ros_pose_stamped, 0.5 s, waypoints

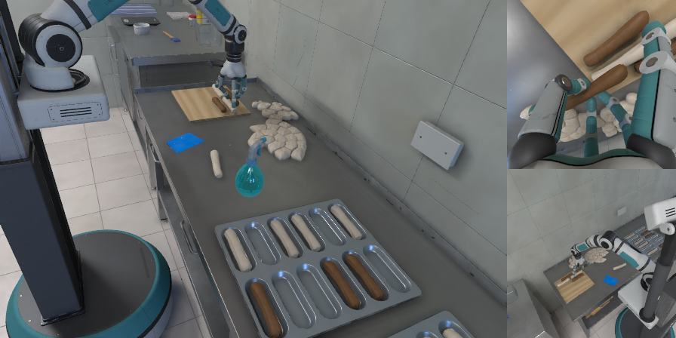R 667 237 853, 0 0 -100, 100 -2 0, 21, tips 0 -19 147, 100 -32 139, 11 15 147, -11 15 146, -100 -32 140. Base. Camera 124 -1034 1467, 38 72 -58, 91 -42 8
pose: {position: {x: 0.6669, y: 0.2369, z: 0.8529}, orientation: {x: 0.713, y: 0.702, z: 0.002, w: 0.001}}
gripper: {position: 0.0214}
thumb: {thumb_x: 0.0000, thumb_y: -0.0189, thumb_z: 0.1470}
index: {index_x: 0.1001, index_y: -0.0322, index_z: 0.1390}
middle: {middle_x: 0.0110, middle_y: 0.0152, middle_z: 0.1470}
ring: {ring_x: -0.0109, ring_y: 0.0150, ring_z: 0.1461}
little: {little_x: -0.0997, little_y: -0.0321, little_z: 0.1398}
base: {forward: 0.0000, left: 0.0000, turn_left: 0.000}

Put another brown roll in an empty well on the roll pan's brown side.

pose: {position: {x: 0.6881, y: 0.0552, z: 0.8545}, orientation: {x: 0.716, y: 0.699, z: 0.001, w: 0.000}}
gripper: {position: 0.0068}
thumb: {thumb_x: 0.0000, thumb_y: -0.0142, thumb_z: 0.1450}
index: {index_x: 0.1000, index_y: -0.0321, index_z: 0.1391}
middle: {middle_x: 0.0087, middle_y: 0.0115, middle_z: 0.1452}
ring: {ring_x: -0.0099, ring_y: 0.0124, ring_z: 0.1448}
little: {little_x: -0.0996, little_y: -0.0320, little_z: 0.1399}
